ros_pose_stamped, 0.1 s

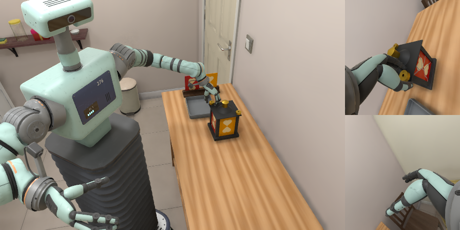R 445 -340 582, 61 74 -27, 77 -63 1, 81, tips 13 -10 103, 18 89 104, 3 90 105. L 306 542 179, -1 0 -100, -100 -4 1, 34, tips 12 -16 105, 20 -63 105, 6 -63 105. Base. Camera 709 -501 1008, -41 65 -63, 87 49 -6
right_pose: {position: {x: 0.4453, y: -0.3402, z: 0.5815}, orientation: {x: -0.718, y: -0.342, z: -0.549, w: 0.257}}
right_gripper: {position: 0.0806}
right_thumb: {thumb_x: 0.0126, thumb_y: -0.0103, thumb_z: 0.1033}
right_index: {index_x: 0.0178, index_y: 0.0890, index_z: 0.1043}
right_middle: {middle_x: 0.0034, middle_y: 0.0896, middle_z: 0.1053}
left_pose: {position: {x: 0.3063, y: 0.5423, z: 0.1785}, orientation: {x: 0.722, y: -0.692, z: -0.004, w: 0.005}}
left_gripper: {position: 0.0341}
left_thumb: {thumb_x: 0.0124, thumb_y: -0.0160, thumb_z: 0.1046}
left_index: {index_x: 0.0199, index_y: -0.0626, index_z: 0.1054}
left_middle: {middle_x: 0.0055, middle_y: -0.0627, middle_z: 0.1051}
base: {forward: 0.0000, left: 0.0000, turn_left: 0.000}

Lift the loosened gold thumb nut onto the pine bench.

right_pose: {position: {x: 0.4455, y: -0.3401, z: 0.5818}, orientation: {x: -0.718, y: -0.342, z: -0.549, w: 0.257}}
left_pose: {position: {x: 0.3074, y: 0.5443, z: 0.1792}, orientation: {x: 0.577, y: -0.817, z: -0.005, w: 0.004}}
left_gripper: {position: 0.0343}
left_thumb: {thumb_x: 0.0125, thumb_y: -0.0158, thumb_z: 0.1046}
left_middle: {middle_x: 0.0055, middle_y: -0.0628, middle_z: 0.1051}
base: {forward: 0.0001, left: -0.0001, turn_left: 0.000}
